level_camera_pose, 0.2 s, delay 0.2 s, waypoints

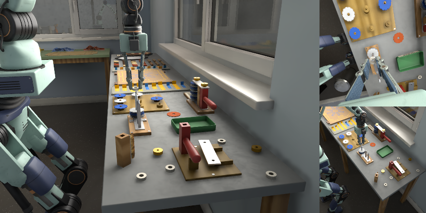R -95 240 968, 0 100 0, 99 0 16, 23. Base. Camera 384, 0 33 95, 100 1 0
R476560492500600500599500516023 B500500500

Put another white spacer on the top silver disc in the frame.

R476562492501600500599499517018
